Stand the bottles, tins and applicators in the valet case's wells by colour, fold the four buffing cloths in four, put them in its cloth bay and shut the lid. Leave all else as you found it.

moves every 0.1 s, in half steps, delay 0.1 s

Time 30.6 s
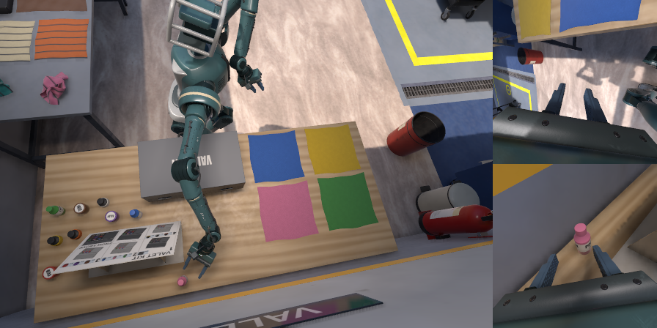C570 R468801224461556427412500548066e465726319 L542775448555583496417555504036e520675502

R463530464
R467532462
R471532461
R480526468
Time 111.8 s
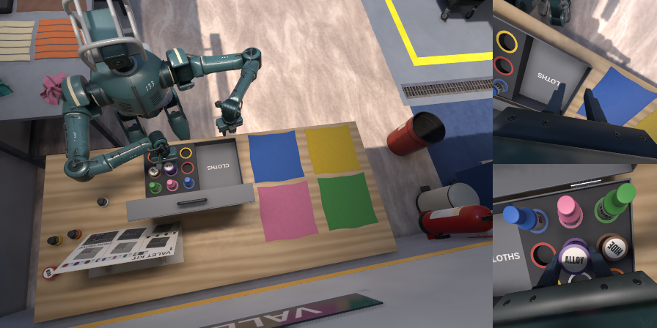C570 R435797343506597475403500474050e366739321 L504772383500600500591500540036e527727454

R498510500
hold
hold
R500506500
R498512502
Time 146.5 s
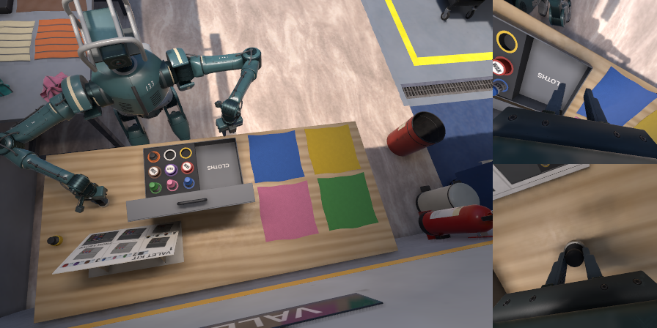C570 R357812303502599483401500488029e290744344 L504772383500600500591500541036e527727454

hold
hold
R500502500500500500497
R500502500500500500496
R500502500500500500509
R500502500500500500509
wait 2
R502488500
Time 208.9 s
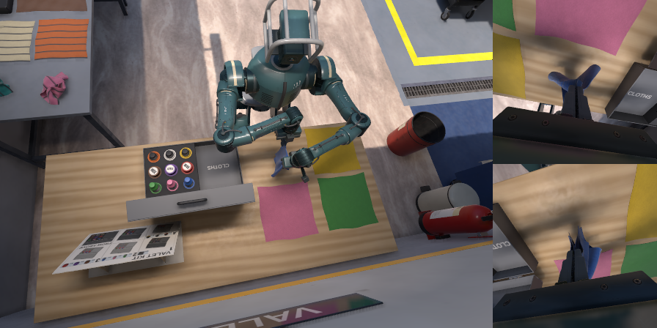C570 R572772372503598483598500518002e500727355 L577772346498598518401501484002e640723378

R500474496e498480504 L502474496
R500488498e500492502 L500488498
R500496500
hold
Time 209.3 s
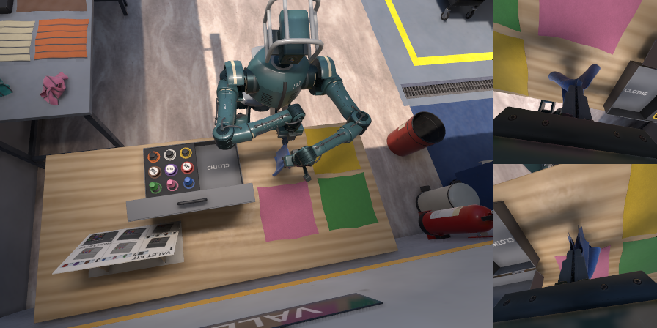C570 R572768372503599483598500518002e500724356 L577769346498598518401501484002e639721378

hold
hold
hold
R500500500
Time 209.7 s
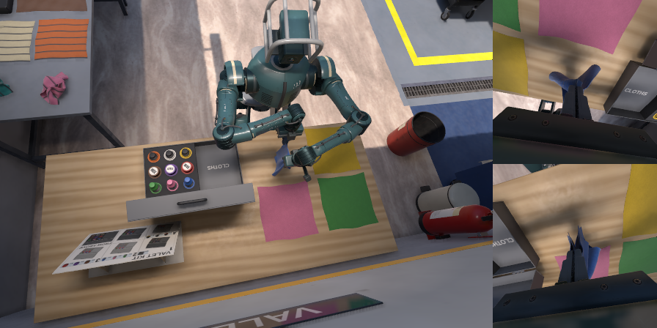C570 R572768372503599483598500518002e500724356 L577769346498598518401501484002e639721378

hold
R500504500 L500504500
R500514502 L500514502
R498528504498500498500 L498528504498498498500
R499542508496500498500 L499544506496498498500
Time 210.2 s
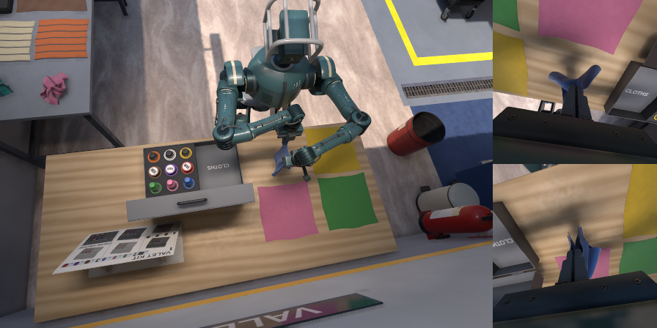C570 R572771372503598482598500518002e500725355 L577772346499598518401502484002e640723378

R499552508494500499500 L499554508494500499500
R499558510494500499500 L499556510492500499500e512518501
R499552508494500499500 L499552508e510514501
R499540506 L499538506496500500500
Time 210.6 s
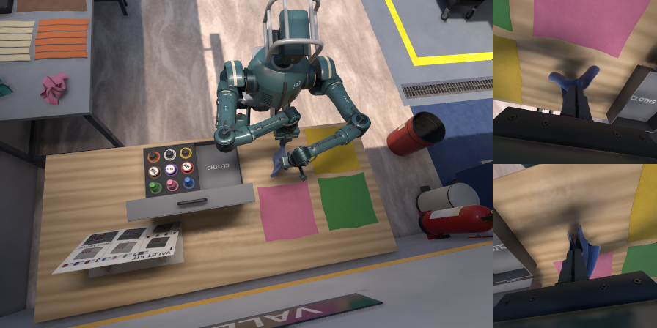C570 R571783374504597478598500517002e501731355 L576783348499599513401502483002e642727378

R498524504496500500500 L498526504
R500512504 L500512502498500500500
hold
L500498500
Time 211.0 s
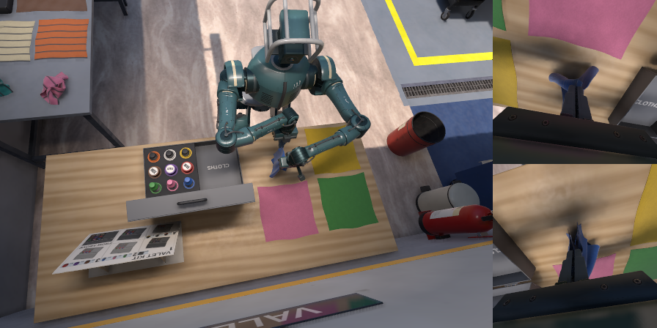C570 R571786375504597476598500517002e502732354 L576786349499599512401501483002e643728378

hold
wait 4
B499498500
B498493500
R498500500 B497488500
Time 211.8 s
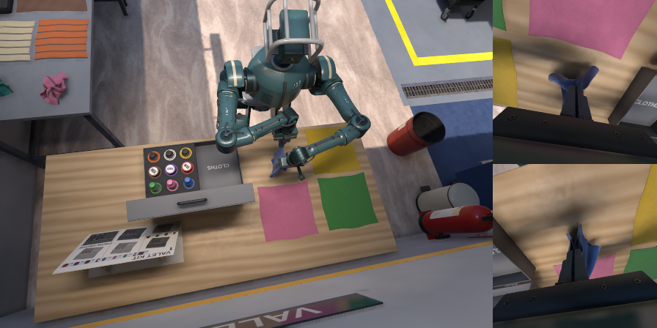C570 R571786375504597476598501517002e501732355 L576786349499599512401501483002e642728378

B497483500
B496479501
B494475501
B493471501
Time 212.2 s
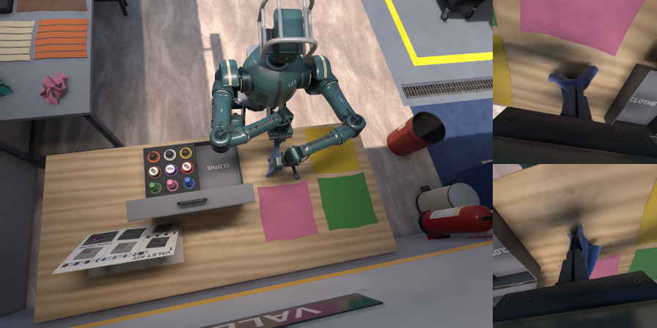C570 R563786375504597476598501517002e492732355 L568786349499599512401501483002e633728378

B492468501
B492465501
B492463501
B492462501
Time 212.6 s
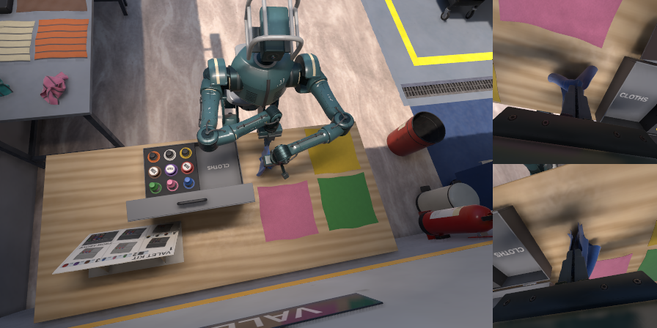C570 R549786376504597476598501518002e478732356 L554786350499599512401501483002e619728380

B491462501
B491462501
B491463501
B492464501
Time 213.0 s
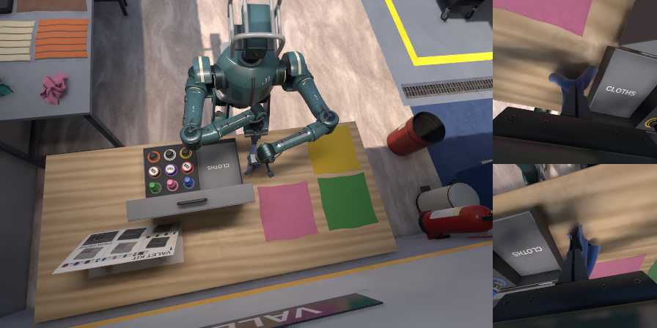C570 R533786377504597476598500518002e461732357 L538786351499599512402501483002e602728381

B492467500
B493469500
B494472501
B495476501
